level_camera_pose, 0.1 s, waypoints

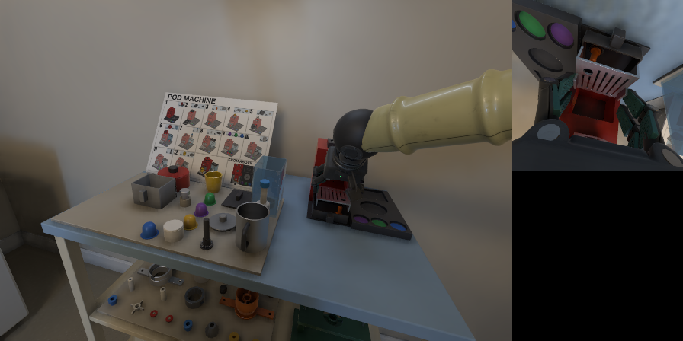R 223 251 545, 17 74 65, -97 0 25, 81. Camera 341, 2 38 93, 100 -7 0
R556563386517574565403500525081

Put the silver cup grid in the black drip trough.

R556563386517574566403500525071
